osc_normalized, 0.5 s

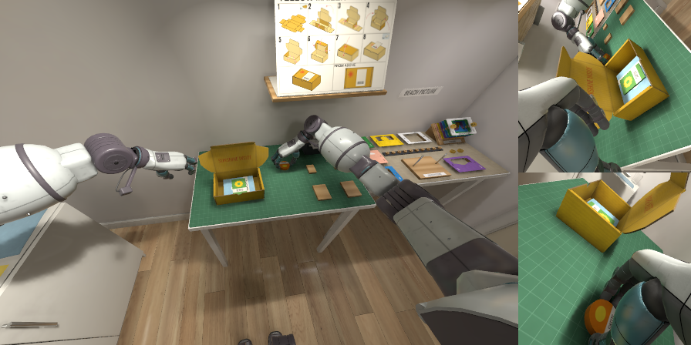R 781 -244 21, 10 1 -99, -3 100 0, 49, tips 21 24 153, 30 94 154, 5 93 154. L 655 230 172, 41 10 -91, -26 96 -1, 54, tips 21 -21 153, 30 -95 155, 6 -95 155. Base. Head -9 49. Camera 166 -11 686, 65 -10 -75, -15 -99 0

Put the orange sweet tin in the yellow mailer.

[-0.215, 0.067, 0.206, 0.000, 0.000, 0.000, 0.43, 0.000, 0.000, 0.000, 0.000, 0.000, 0.000, 0.000, 0.000, 0.000, 0.000, 0.000, 0.000, 0.000, 0.000, 0.000, 0.10, 0.000, 0.000, 0.000, 0.000, 0.000, 0.000, 0.000, 0.000, 0.000, 0.000, 0.000, 0.000, 0.000, 0.000]
